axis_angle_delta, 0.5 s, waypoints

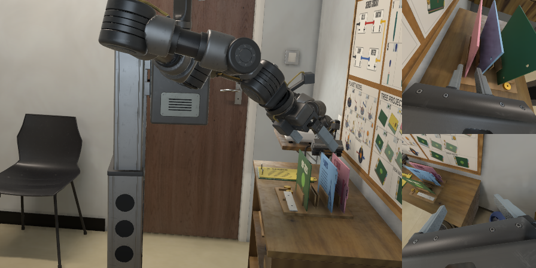R 343 -524 316, 71 25 -66, 38 -92 7, 110. L 614 17 99, -11 -82 -57, -99 14 0, 28. Base. Camera -36 -1546 544, 11 97 -21, 99 -10 5

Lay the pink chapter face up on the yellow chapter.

right position: 0.0 0.0 0.0
left position: -0.3 -2.1 -1.5; rotation: 0.66 -0.11 0.74 0.1
base: 0.0 0.0 0.0
